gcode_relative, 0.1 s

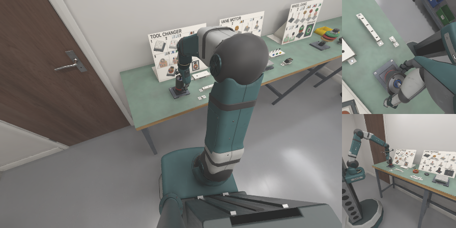R 566 50 963, 54 28 -80, -71 -37 -60, 85, tips 15 -3 124, 24 97 125, 6 97 125. Base. Camera 8 167 1483, 52 -5 -85, -10 -99 0

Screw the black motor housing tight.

G91 G1 X0.3 Y-0.6 Z0.1 A0.0 B0.0 C12.3 S85.4
